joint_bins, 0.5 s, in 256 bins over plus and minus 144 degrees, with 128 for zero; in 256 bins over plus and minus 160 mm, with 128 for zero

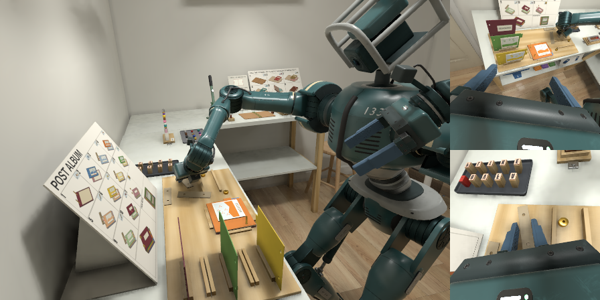R joints 99 33 -119 86 -114 102 136, 533 -338 824, 9 -74 -67, -99 -11 0, 27. L joints 57 62 -2 142 -79 96 34, 326 198 1065, 56 -50 -66, -63 -77 4, 110. Torso joints 268. Base. Camera 737 539 1269, -36 -86 -36, -91 40 -4

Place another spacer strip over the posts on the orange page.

129 128 129 129 129 129 127 0 128 128 128 128 128 128 128 255 128 128 128 128
